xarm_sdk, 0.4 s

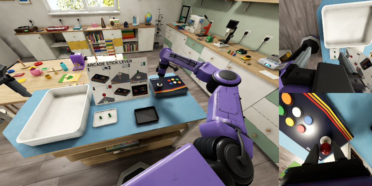R 573 -443 100, 0 0 -100, -68 73 0, 44. L 469 268 322, 0 0 -100, 88 -48 0, 94. Head -26 47. Camera 122 -35 576, 61 -30 -73, -44 -90 0
right.set_servo_cartesian([573.3, -443.3, 100.3, -179.8, 0.1, -137.2])
right.set_gripper_position(399)
left.set_servo_cartesian([468.9, 267.9, 322.2, 180.0, -0.1, 61.1])
left.set_gripper_position(850)
head.move(-26.0, 47.0)

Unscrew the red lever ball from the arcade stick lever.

right.set_servo_cartesian([573.0, -442.9, 100.1, -179.9, 0.0, -204.4])
left.set_servo_cartesian([468.8, 268.0, 322.1, 179.9, 0.0, 61.2])
head.move(-25.9, 46.9)
